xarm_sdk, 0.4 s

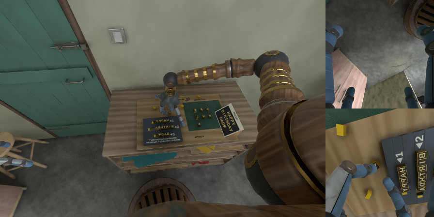R 592 -204 75, 0 1 -100, -35 94 1, 27, tips 0 -23 179, 146 0 158, 0 24 178, -146 0 158. L 365 555 300, 0 0 -100, 0 -100 0, 195, tips 0 110 179, 110 0 179, 0 -110 179, -110 0 179. Base. Head -16 55. Camera 104 -19 848, 55 -16 -82, -28 -96 0
right.set_servo_cartesian([591.9, -203.9, 75.1, 179.6, -0.1, -159.3])
right.set_gripper_position(119)
right.move_thumb(0.0, -23.4, 178.6)
right.move_index(146.0, 0.0, 157.6)
right.move_middle(-0.2, 23.5, 178.5)
right.move_ring(-145.8, 0.0, 157.8)
left.set_servo_cartesian([365.0, 555.2, 299.9, 179.9, 0.1, 0.0])
left.set_gripper_position(850)
left.move_thumb(0.0, 109.8, 178.8)
left.move_index(109.8, 0.0, 178.8)
left.move_middle(0.0, -109.8, 178.8)
left.move_ring(-109.8, 0.0, 178.8)
base.move(0.0, 0.0, 0.0)
head.move(-16.2, 55.0)

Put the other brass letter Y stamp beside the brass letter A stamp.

right.set_servo_cartesian([600.1, -215.6, 62.0, 179.9, 0.2, -168.1])
right.set_gripper_position(121)
right.move_thumb(0.0, -23.5, 178.6)
right.move_index(146.5, 0.0, 157.2)
right.move_middle(-0.2, 23.7, 178.5)
right.move_ring(-146.2, 0.0, 157.6)
left.set_servo_cartesian([365.1, 555.3, 299.9, 180.0, 0.1, 0.0])
head.move(-16.0, 55.0)
